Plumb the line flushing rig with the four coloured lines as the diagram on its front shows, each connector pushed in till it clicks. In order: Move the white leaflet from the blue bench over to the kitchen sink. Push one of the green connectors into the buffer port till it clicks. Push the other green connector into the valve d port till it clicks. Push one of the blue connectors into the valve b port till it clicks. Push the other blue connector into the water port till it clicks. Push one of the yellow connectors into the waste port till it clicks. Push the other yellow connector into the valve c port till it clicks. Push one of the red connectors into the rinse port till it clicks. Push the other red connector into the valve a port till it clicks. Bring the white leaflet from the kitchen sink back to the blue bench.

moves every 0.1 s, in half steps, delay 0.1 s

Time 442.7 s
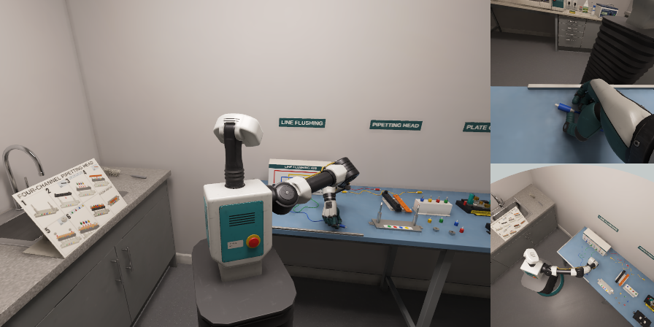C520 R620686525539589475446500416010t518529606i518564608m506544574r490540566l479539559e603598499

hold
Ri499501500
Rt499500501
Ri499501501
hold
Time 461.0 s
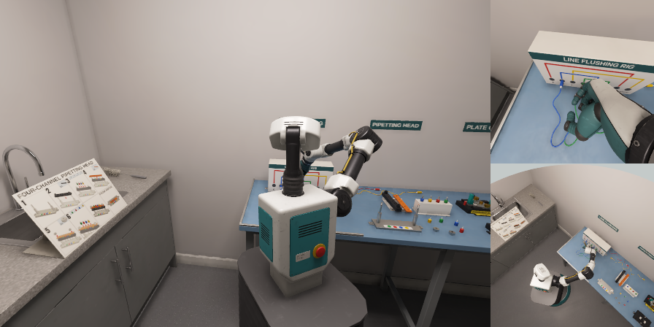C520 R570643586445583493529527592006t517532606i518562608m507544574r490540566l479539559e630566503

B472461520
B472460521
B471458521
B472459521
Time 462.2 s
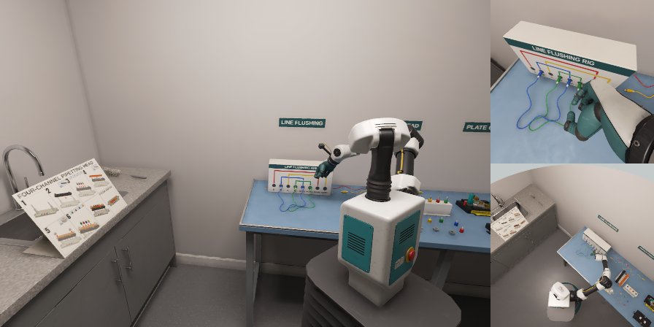C520 R601643581447583484513527595006t517532606i518562608m507544574r490540566l479539559e672566509

B473461520
B474463519
B475464518
B476465517
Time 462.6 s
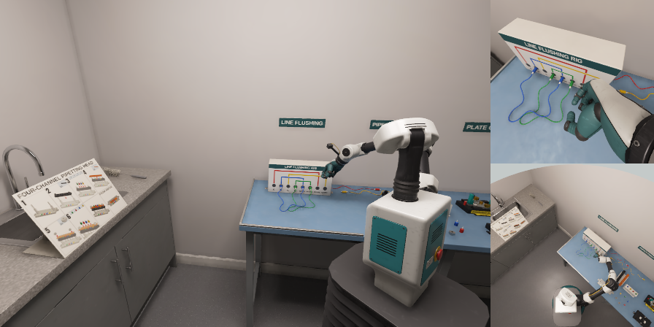C520 R611643581448583481507527596006t517532606i518562608m507544574r490540566l479539559e686566513

B477466517
B478468517
B478469516
B479471514
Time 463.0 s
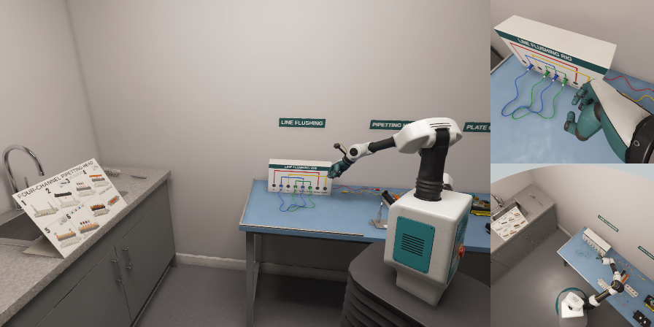C520 R620643581449583478502527596006t517532606i518562608m507544574r490540566l479539559e699566517

B481473514
B483475513
B484477512
B485479510
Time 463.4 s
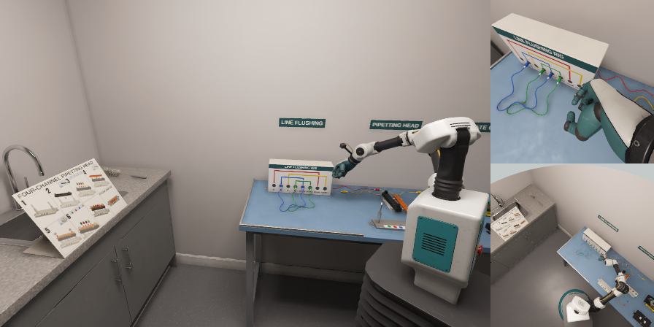C520 R629643581450583476498527596006t517532606i518562608m507544574r490540566l479539559e710566522

B487481510
B488484508
B490486507
B492488506
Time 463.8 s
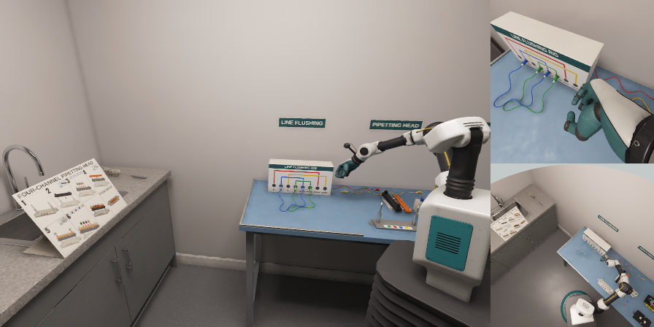C520 R633643582451583475496527596006t517532606i518562608m507544574r490540566l479539559e715566524

B494490505
B495493504
B496495503
hold
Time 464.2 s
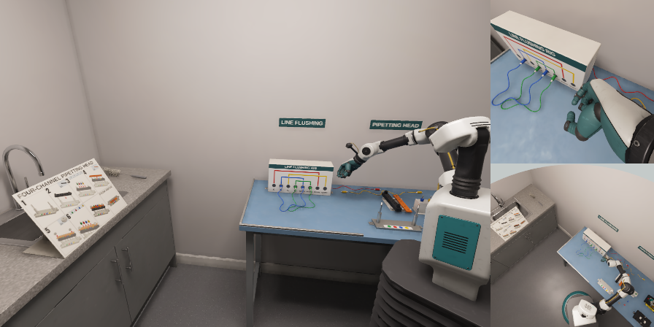C520 R635643582451583474494527596006t517532606i518562608m507544574r490540566l479539559e719566525

hold
hold
hold
hold
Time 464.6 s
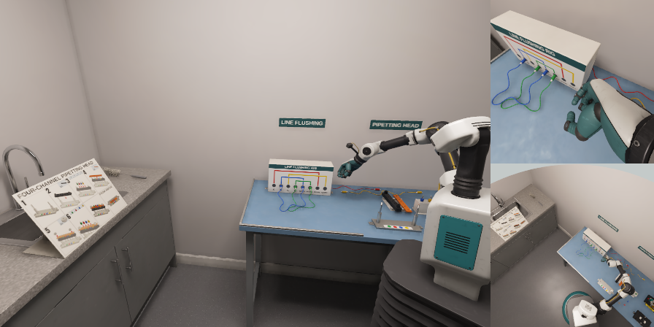C520 R636643582451583474494527596006t517532606i518562608m507544574r490540566l479539559e719566525

hold
hold
hold
hold
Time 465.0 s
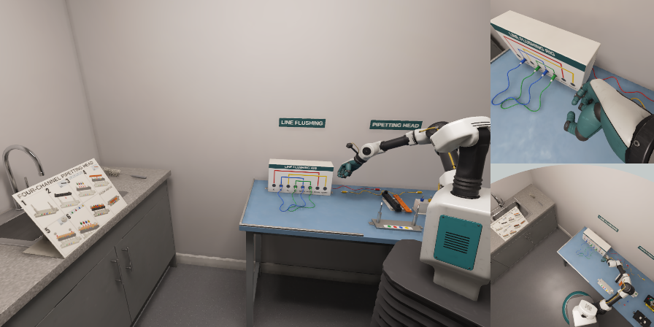C520 R636643582451583474494527596006t517532606i518562608m507544574r490540566l479539559e720566525

R500502496
R500514498e502522504
R500530498e503538506
R498546498e503550508
R498550498500500500500e503552510
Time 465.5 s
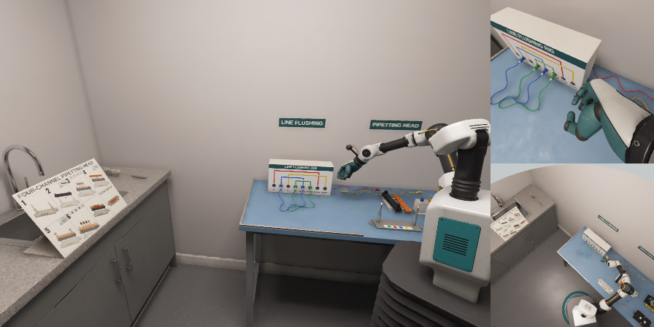C520 R636648582451583474494527596006t517532606i518562608m507544574r490540566l479539559e719571527

R500546496e505552509
R500536496e507550507
R500534496500500500500e507550507
R500534496e507550507
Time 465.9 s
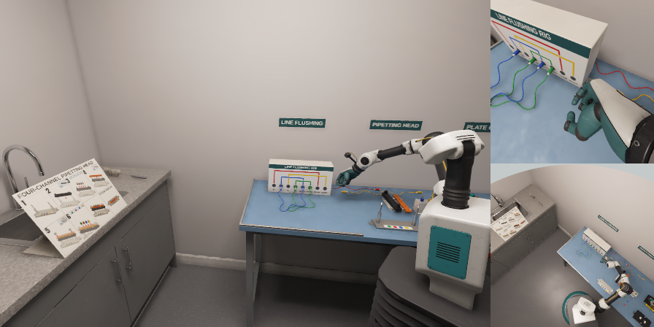C520 R636657582451583474494527596006t517532606i518562608m507544574r490540566l479539559e720579528

R500536496e507550507
R500534496e507550507
R500530496e508550505
R500530498e508552505
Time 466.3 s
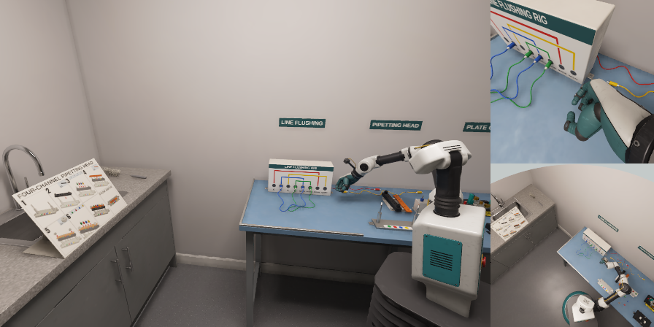C520 R636666582451583473494527596006t517532606i518562608m507544574r490540566l479539559e721589529

R500534498e509556507
R500534496e509558507
R500532496e511558505
R501528494e514560503
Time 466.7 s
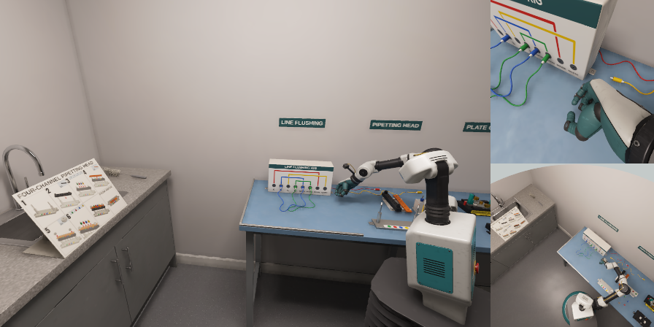C520 R635674582451583474494527596006t517532606i518562608m507544574r490540566l479539559e724602530

R500518496e516560502
R503504494
R502494496
R500488496
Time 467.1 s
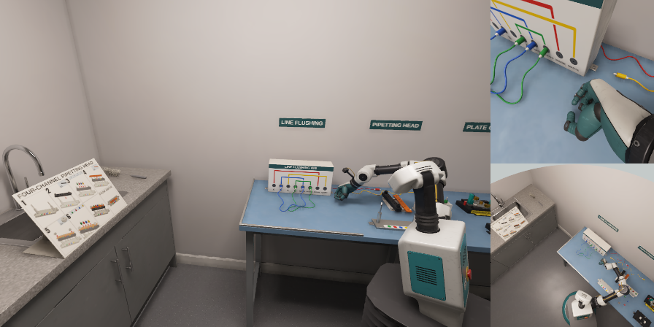C520 R636679582452583473494527596006t517532606i518562608m507544574r490540566l479539559e726610530

R500500496500500500500
hold
Rt501498500i500503500
R502498498
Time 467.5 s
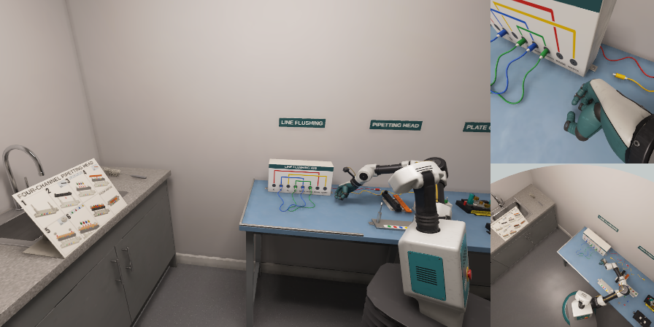C520 R636678582451583474494527596007t517532606i518562608m507544574r490540566l479539559e726609530

R504496500502500500500t500498500
R511494511506500501500
R520492524508500499500
R535490544512500497500
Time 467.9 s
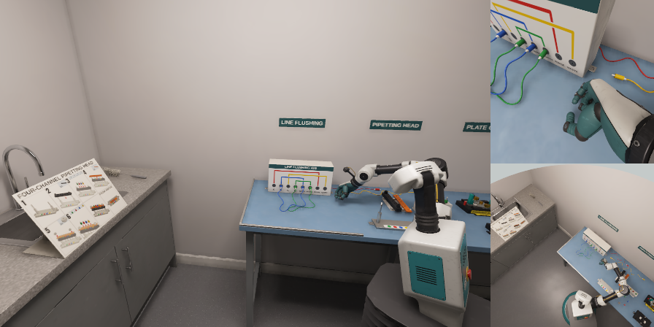C520 R637677583451583475494525597010t517530606i518565608m507544574r490540566l479539559e727610530

R550486560517502496500
R565484571519504496500
R574484576519504496500
R578490575519506496500
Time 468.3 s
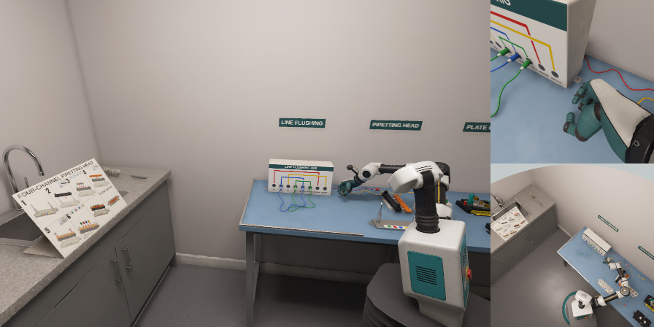C520 R646675596452587484496515599010t517530606i518565608m507544574r490540566l479539559e732617530

R577496569517506496500
R570500558515506496500
R559504547510506497500
R543504531508506499500
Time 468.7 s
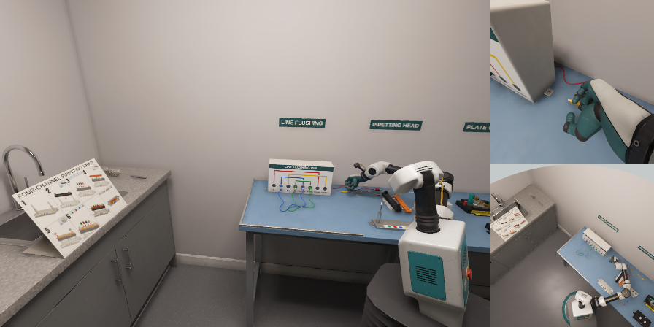C520 R662675612454589496499504600010t517530606i518565608m507544574r490540566l479539559e738628529

R528504517
R515502506
R508500501502502500500
hold
